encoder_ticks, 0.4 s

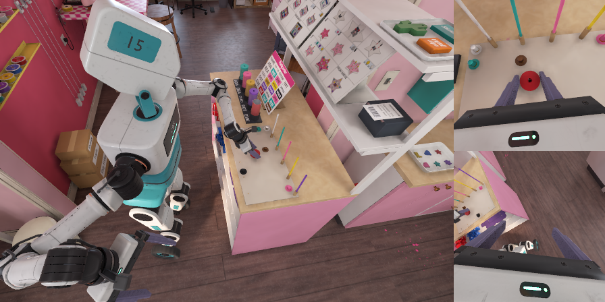R joints 95 127 -49 120 -56 104 -150, 211 -466 1191, 42 19 -89, -33 -88 -34, 128. L joints 63 40 -82 116 -148 92 93, 511 188 894, 54 19 -82, 33 -94 0, 55. Torso joints 401. Base. Camera 378 -573 1878, -2 61 -80, 100 9 4
3132,3491,1488,3414,1415,3230,338,128,2763,2499,1112,3366,366,3098,3112,55,401,0,0,2048

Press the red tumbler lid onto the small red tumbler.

3132,3491,1489,3414,1415,3230,339,128,2781,2541,1136,3401,399,3107,3091,45,402,0,0,2048
